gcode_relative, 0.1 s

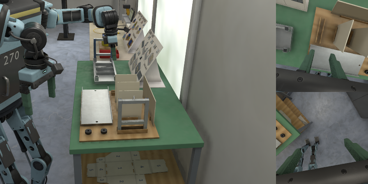R 425 -323 328, 0 0 -100, 0 -100 0, 110. L 390 369 247, 11 5 -99, 45 -89 0, 39. Base. Camera 930 -980 772, -25 86 -45, 95 31 5

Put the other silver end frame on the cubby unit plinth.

T2 G91 G1 X14.1 Y-19.4 Z-0.2
